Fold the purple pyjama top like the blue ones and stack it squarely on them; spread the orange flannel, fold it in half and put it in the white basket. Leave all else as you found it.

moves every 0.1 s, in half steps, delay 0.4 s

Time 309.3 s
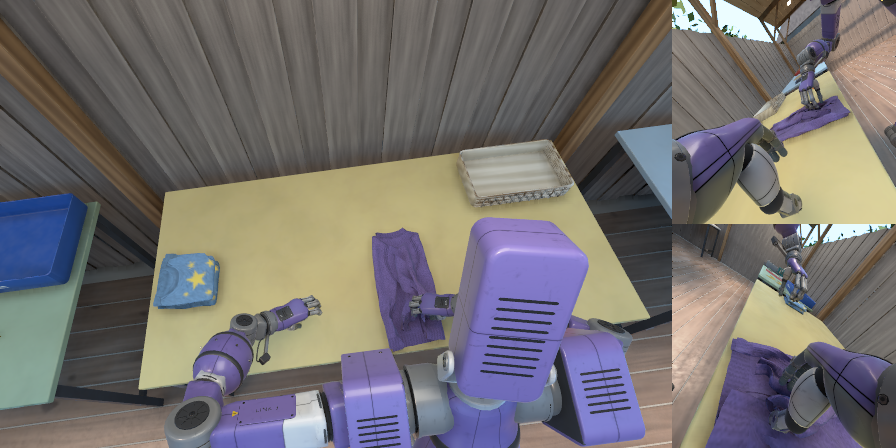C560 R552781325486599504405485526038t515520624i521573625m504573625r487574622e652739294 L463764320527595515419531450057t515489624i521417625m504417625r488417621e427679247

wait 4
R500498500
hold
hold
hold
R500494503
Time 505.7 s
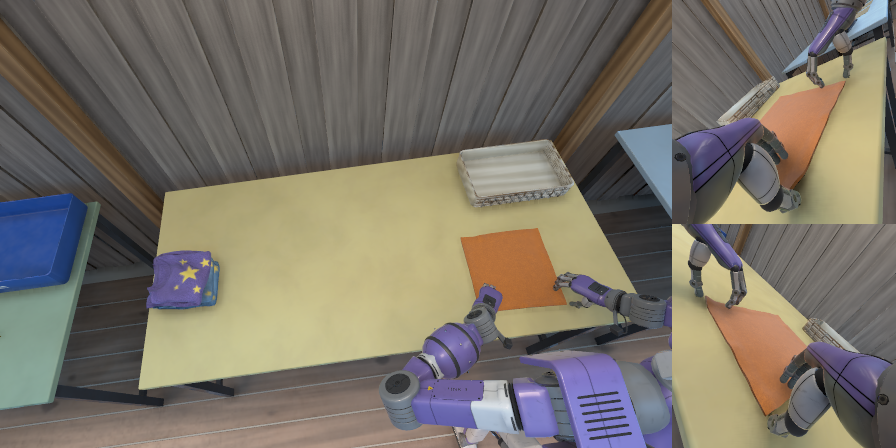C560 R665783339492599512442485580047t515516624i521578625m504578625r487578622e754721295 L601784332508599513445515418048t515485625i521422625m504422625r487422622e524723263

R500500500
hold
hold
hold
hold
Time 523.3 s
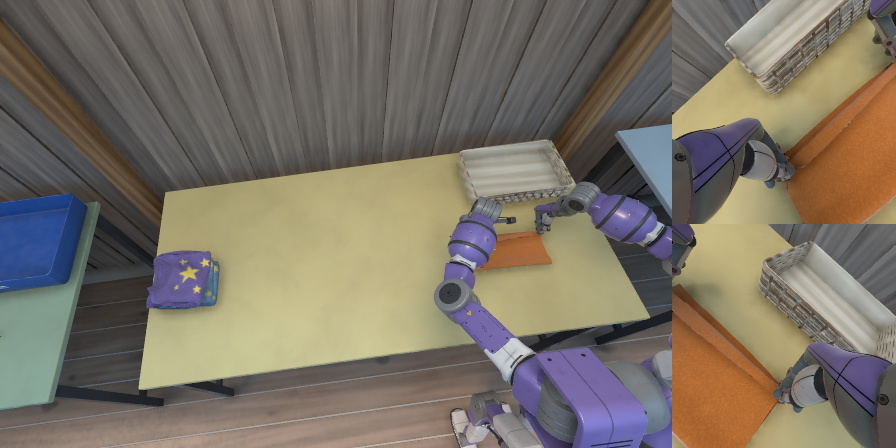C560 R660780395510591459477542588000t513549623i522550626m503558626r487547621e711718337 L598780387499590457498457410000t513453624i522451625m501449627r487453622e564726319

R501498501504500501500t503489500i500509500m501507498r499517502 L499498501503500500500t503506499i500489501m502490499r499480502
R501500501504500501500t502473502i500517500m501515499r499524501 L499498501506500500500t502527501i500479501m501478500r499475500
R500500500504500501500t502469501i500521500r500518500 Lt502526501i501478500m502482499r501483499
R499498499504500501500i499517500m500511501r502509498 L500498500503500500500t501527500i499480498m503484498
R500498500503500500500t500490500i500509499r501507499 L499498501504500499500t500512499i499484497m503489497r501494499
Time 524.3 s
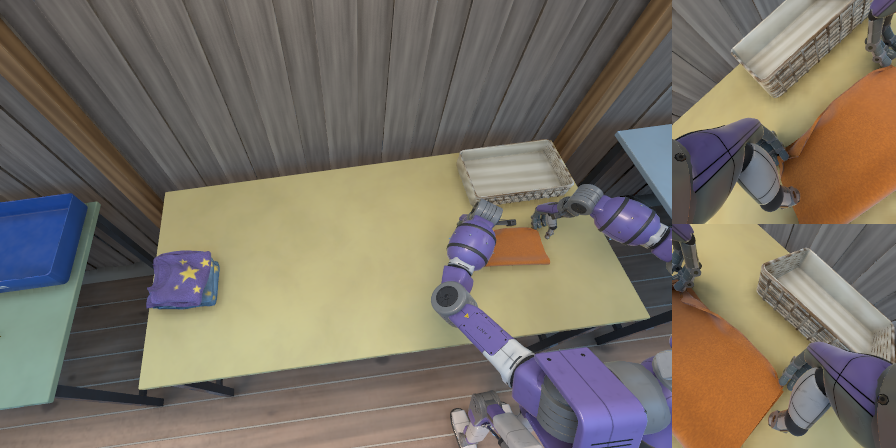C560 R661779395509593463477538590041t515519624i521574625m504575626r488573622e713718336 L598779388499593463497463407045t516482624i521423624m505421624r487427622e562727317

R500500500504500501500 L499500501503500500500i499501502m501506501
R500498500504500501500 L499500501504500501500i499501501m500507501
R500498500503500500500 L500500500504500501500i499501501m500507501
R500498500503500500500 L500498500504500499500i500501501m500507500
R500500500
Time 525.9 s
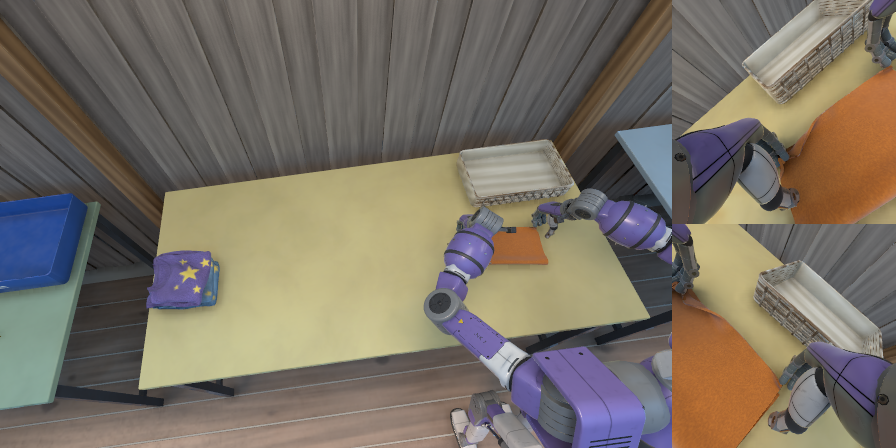C560 R661778396507596473476528593041t515519625i521575625m504575626r488576621e717719334 L597779389499597477497477403041t515481624i521425626m504426625r487424622e557729313

R501494501506500503500 L501504499520500500500
R501494501506500503500 L501504499520500500500i499498500m500500499
R501494501507500502500 L500504497520500500500
R500494503506500500500 L499504499521500499500
R501494501504500501500 L500506497518500499500
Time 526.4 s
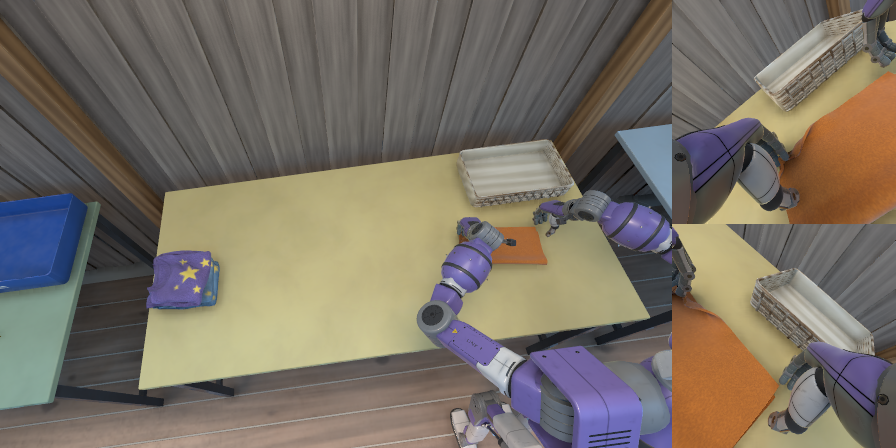C560 R661777397505597478476522594041t515519625i521575625m504575626r488576621e720719333 L598780389500600498497498400041t515481624i521425626m504426625r487424622e551734305

R501492501506500503500 L500506497514500500500
R503494500507500502500e511492497 L501504499510500499500
R501492499506500500500 L500504500510500499500i500500499
R500490497504500501500 L499502499508500500500m500501500
R501492499504500501500 L500504497507500499500
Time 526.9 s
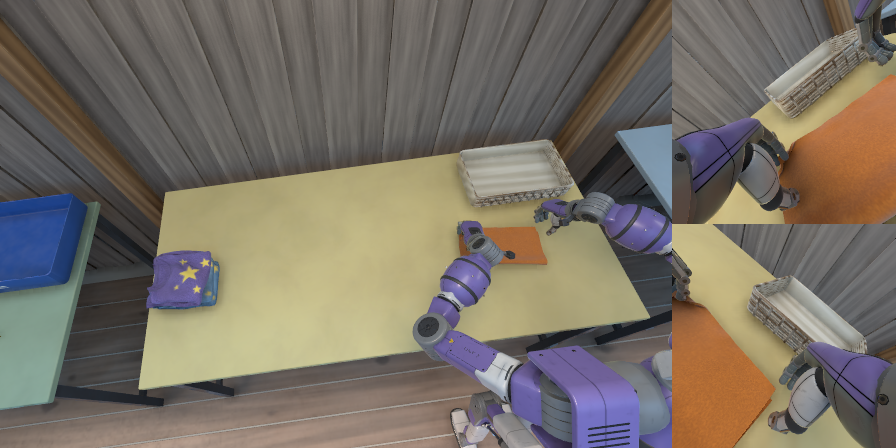C560 R661775398504598483476518595041t515519625i521575625m504575626r488576621e721719332 L597781389500599514497514401042t515481624i521424626m504425625r487424622e549737299

R503492497507500502500 L501502499508500500500
R501492499507500502500 L499504499508498500500
R501492499504500501500 L499504499507500499500m501500500
Li500500501m501499501
L500502500501500501500
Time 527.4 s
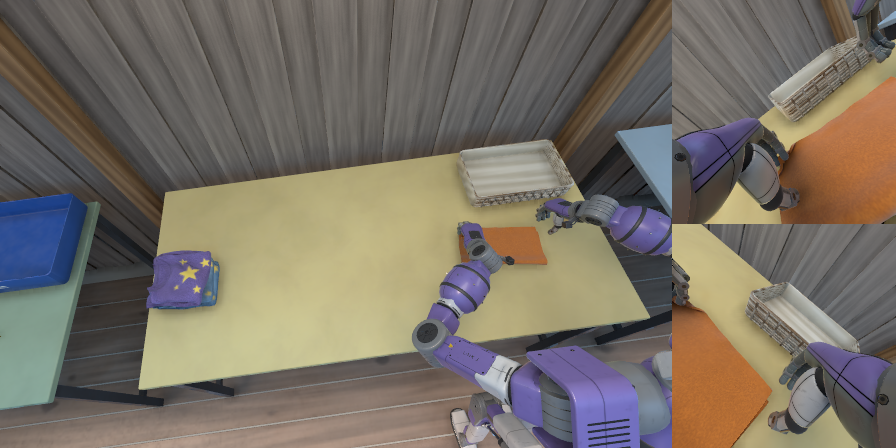C560 R662773397503599488475512596041t515519625i521575625m504575626r488576621e724718331 L598782389501598522497522402042t515481624i521424625m504426625r487424622e549739296

Li500501501
R500500500
Lt501500500
L500504500
hold
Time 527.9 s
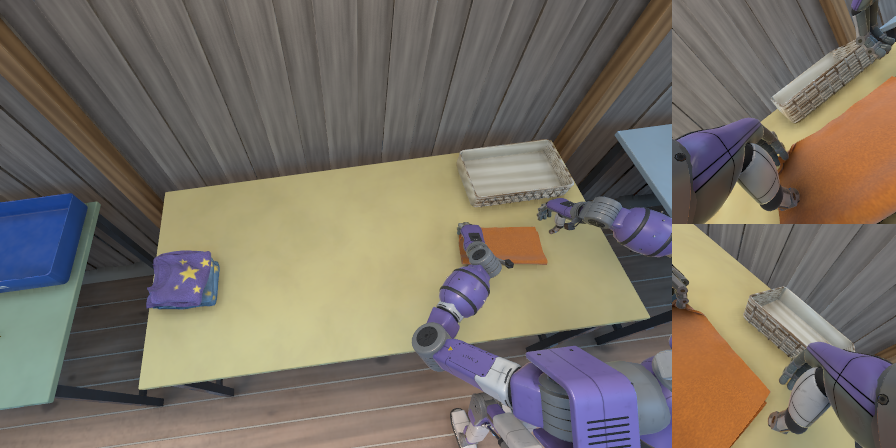C560 R662771397502600491475509596041t515519625i521575625m504575626r488576621e726718330 L597783389501597526497526403042t515481624i521424626m504425626r487424622e549740294

L500504500i499502499m500500499
hold
Lm500499499
hold
Lt501504500i500498500m500495500r500497500
L500502503501500499500t501511500i500491500m500488500r500492500
L500500506504500499500t501519500i500483500m500481500r500486500
L501500504t501526499i499478499m500475499r500483500
L500500503503500500500t501531497i499474497m500473498r500482500
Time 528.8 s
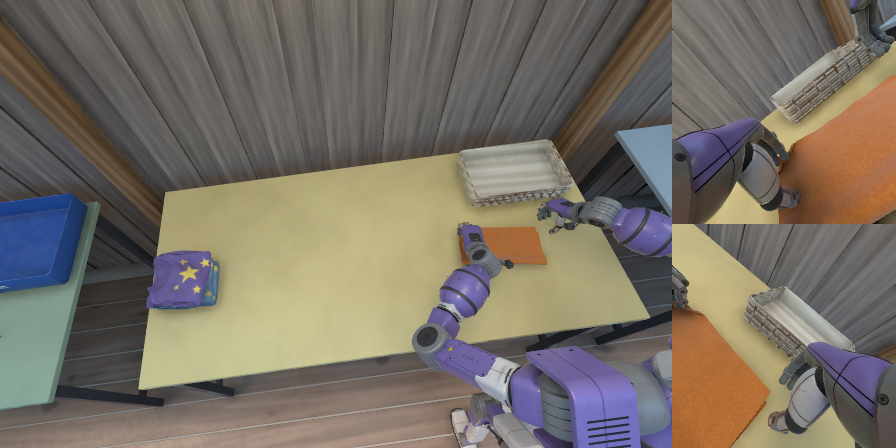C560 R662771397502600491475509596041t515519625i521575625m504575626r488576621e726718330 L597783389500597526497526403041t515481624i521425625m504425625r487424622e549740294

L500502503503500500500t501532493i500479496m500478498r500484500
L499506504504498501500t502525492i501493499m500493500r500491500e499500501
L499506504506498500500m500502502r500494500e500502500
L499504504t501507496i500504502m500506502
L500504503504500499500t503501499
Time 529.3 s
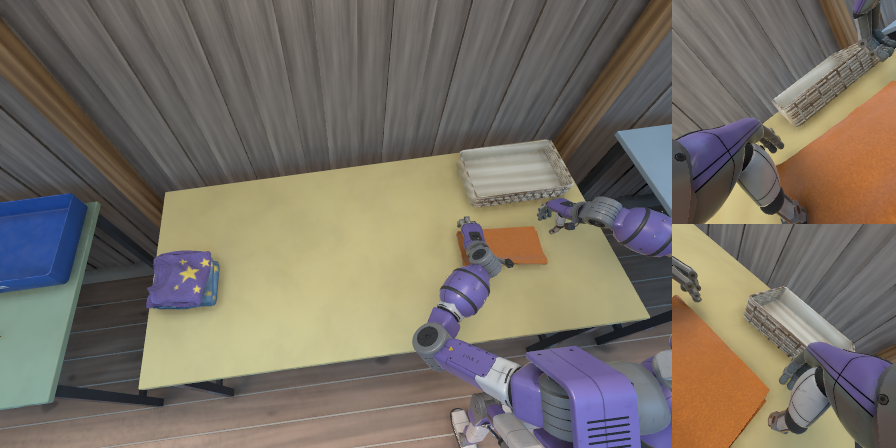C560 R662771397502600491475509596041t515519625i521575625m504575626r488576621e726718330 L598781390501596528497529404096t515506624i520396624m504394624r487402622e549740294

L501502504506500500500t502497501
L500502506506500500500t503493503
L500500506506500500500t503490505
L500500506506500500500t502488505
Lt501487505
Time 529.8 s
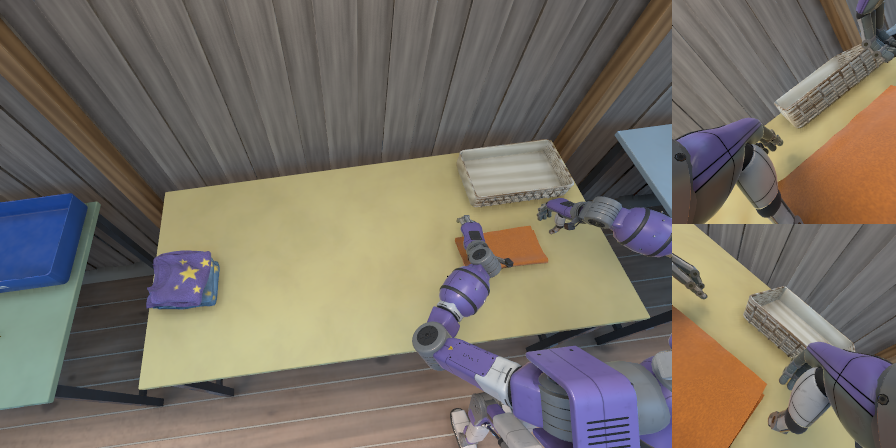C560 R662771397502600491475509596041t515519625i521575625m504575626r488576621e726718330 L598781392501595531498531405096t517524617i521393624m504393625r487394622e549740294

L500502506506500500500t499487504
L500500506t499489503
L500500506506500500500t499491502
L500500506
L500500506504500499500
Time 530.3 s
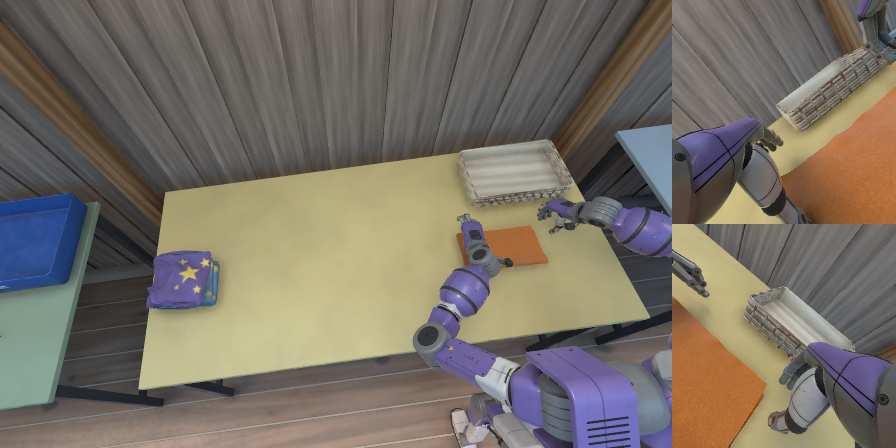C560 R662771397502600491475509596041t515519625i521575625m504575626r488576621e726718330 L598780393501594535497535406096t519511623i521394624m504393625r487394622e549741294

L500498506506500500500t499499500
L500498506t499501499
L501498504503500500500t499503498
L501498504503500500500t499504498
hold
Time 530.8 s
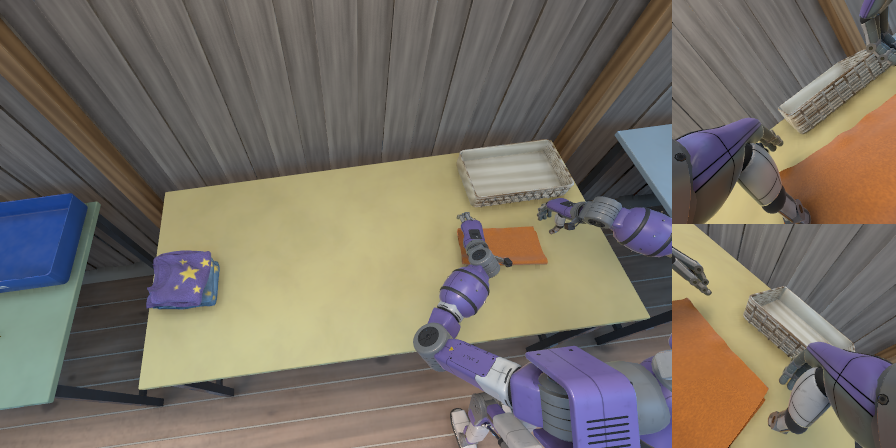C560 R662771397502600491475509596041t515519625i521575625m504575626r488576621e726718330 L598780394501593537497537407095t518504625i521394624m504393625r487394622e550741294

hold
Lt501501500
hold
hold
hold
hold
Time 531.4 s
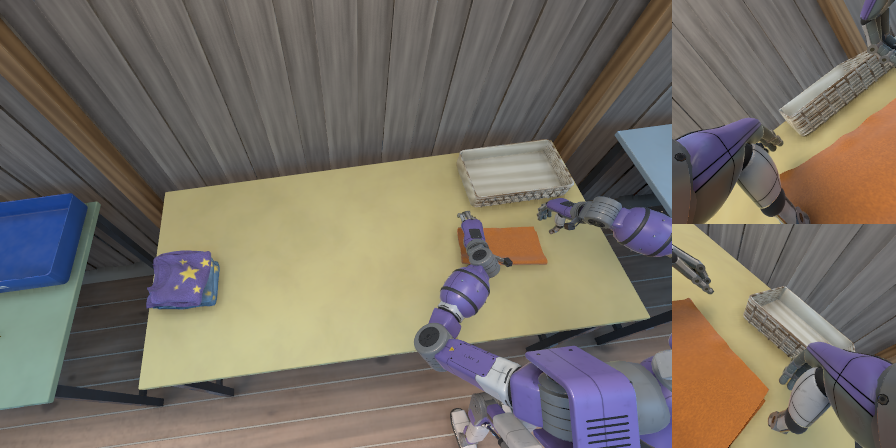C560 R662771397502600491475509596041t515519625i521575625m504575626r488576621e726718330 L598779395501592539497539408096t516508623i521394624m504393625r487394622e550742294

hold
hold
Lt500501500
hold
Lt499500500
hold
hold
hold
hold
hold
hold
hold
Lt499500500
hold
hold
Lt499500500
hold
hold
hold
Lt499500500
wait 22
R500498494501502501500 L500492500499500499500
R499494487 L499486499497500500500
R499494484503502500500 L499482499496500501500t499502500
R499494484 L500480500494500500500t500504500
R500494483500504500500 L501480501494500500500t500504500
R499494484500504500500 L500482500
L501490499497500500500
L500496500
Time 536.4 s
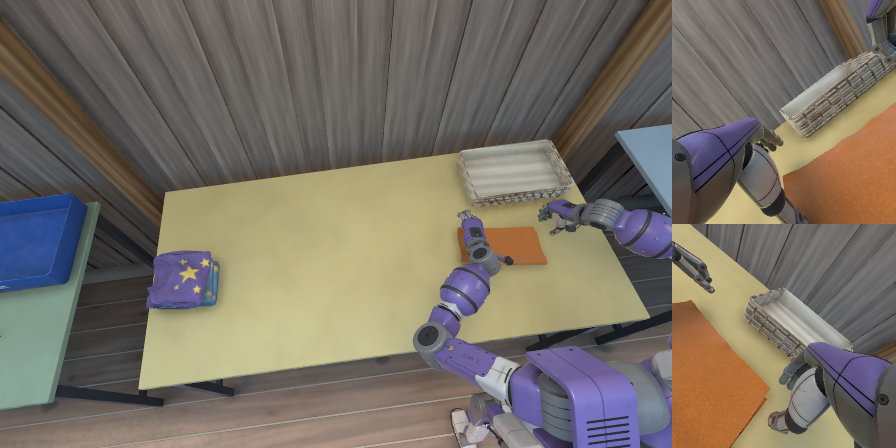C560 R662770395502600492476508597041t515519625i521575625m504575626r488576621e727718329 L597777395501593537497537407096t515508623i521394624m504393625r487394622e549740295

R500500500500500500500
hold
R500500497t500498500i500502501m500502500r500502500 L500500497t500492501i500503501m500503500r500502500
R499498490500502500500t500497500r500503500 L499496490497500500500t500486501i500508501m500509500r500508500
R497498483503504500500i500502500m500502500 L499494484492500500500t500484501i500511501m500512500r500511500
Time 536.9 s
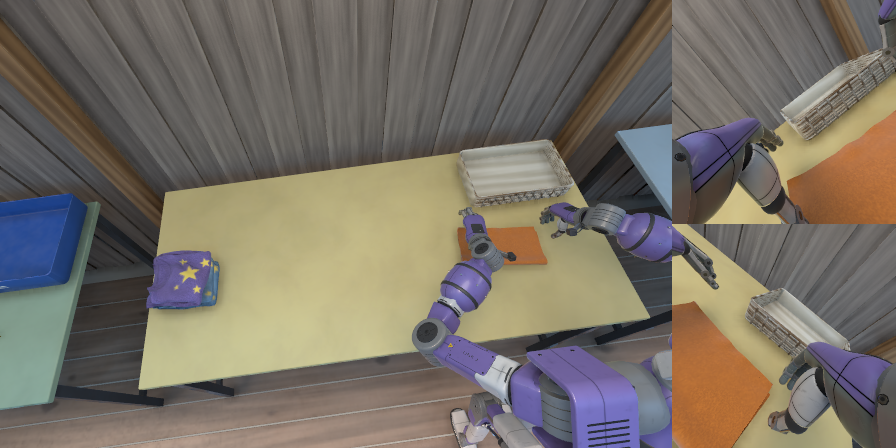C560 R662769392502600493478507597041t515519625i521575625m504575626r488576621e728719328 L598773395501594534497534406096t515512623i521394624m504393625r487394622e549739296

R496496479503506500500r500501500 L498492480489500500500t500486500i500513500m500512500r500511500
R496498476503506500500 L499492479489500500500t500486500i500512500m500512500r500511500
R496498479 L498492480490500501500t500493500i500512500m500512500r500511500
R496498479500504500500 L498492480490500501500t500493500i500512500m500512500r500511500
R496496479501506501500 L498494480489500500500t500495500i500501500m500501500r500507500
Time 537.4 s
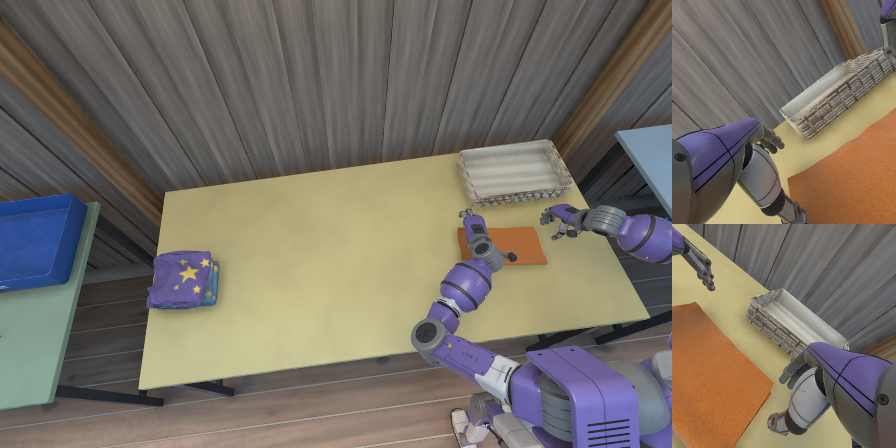C560 R661769390501600494480506598046t515516625i521577626m504577626r488578621e729719328 L597773393501595532497532405083t515500624i521402625m504401625r487401622e548738296

R496496479503506500500 L500492480489500500500t500484499i500505500m500501500r500505500
R498498477501506499500 L500492480489500500500t500498500m500504500
R496498479500504500500 L499492482490500501500t500495500i500507500m500505500r500504500e489486503
R496498479501504501500 L498494480490500501500t501486497i500513498m500510499
R496496479503506500500 L498492480489500500500t500504500i500501500m500502500
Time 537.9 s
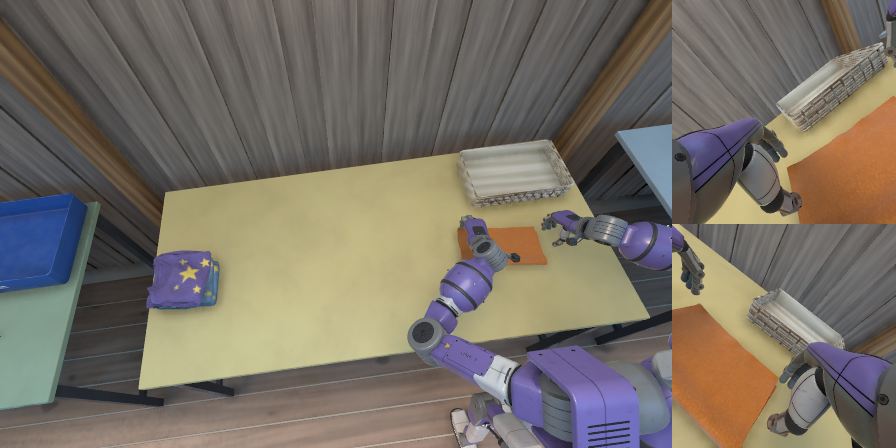C560 R660768384500600496485504599047t515516625i521577625m504577626r488578621e731720326 L597771387500598522497522403053t515486624i521419625m504418625r487417622e545736296

R498496477 L498492480489500500500i500497500
R496498479501504501500e503498500 L498492480490500501500
R496498479501506501500 L499494479490500501500
R496496479501506499500 L498492480489500500500
R496496479501504499500 L499492482489500500500
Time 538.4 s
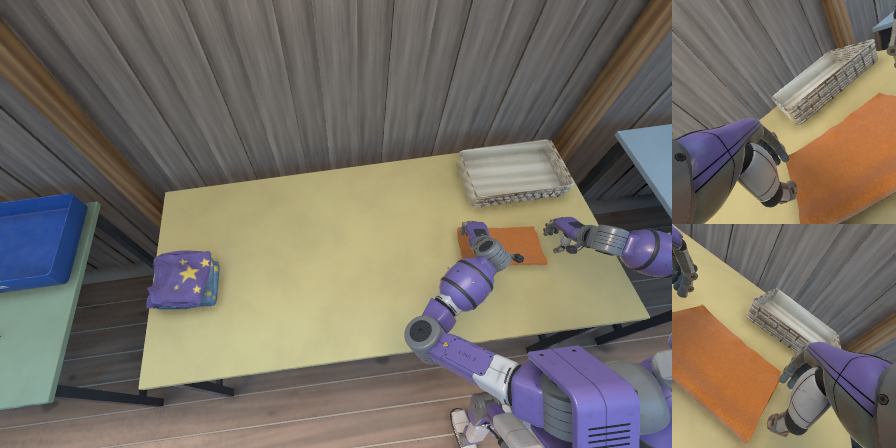C560 R659767379500600498490502599047t515516625i521577625m504577626r488578621e731721324 L597769381500599513497513401030t516472623i521429624m504425625r487422622e543733297

R496498479501504501500 L499494482490500498500
R499500487 L500496489494500500500
R500500497500502500500
R500500500
hold
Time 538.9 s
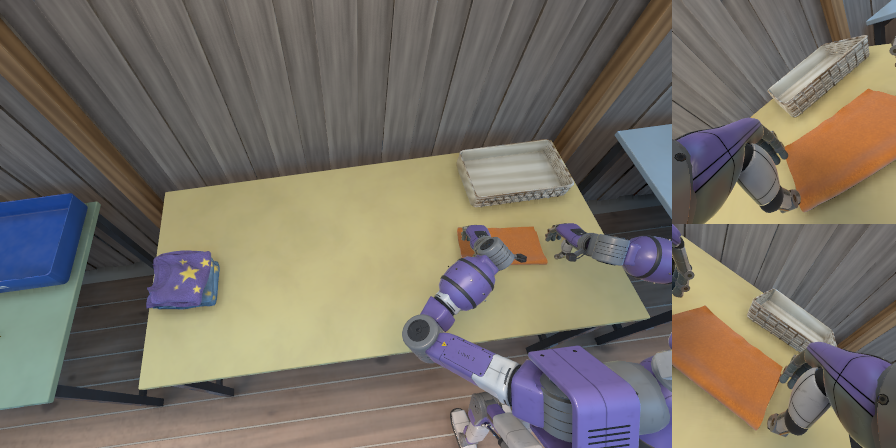C560 R658766373500600499494501600047t515516625i521577625m504577626r488578621e732722324 L596767375500600503497503400046t515484624i521422625m504422625r487422622e542731297

R499502499t500504500i500497500m500497500r500497500 L500502500t500497500i500502500m500503500r500503500
R493512498504500499500t500506500i500495500m500495500r500495500 L503512497503502500500t500495500i500504500m500505500r500506500
R489522497507500499500m500495500r500495500 L507524496507504499500i500504500m500505500
R486528497508500500500t500505500i500495500m500494500r500495500 L507530496507506499500t500496500i500505500m500505500r500506500
R486528497508500500500t500503499i500499500m500499499r500496500 L507528496508506500500t500497500i500504500m500504500
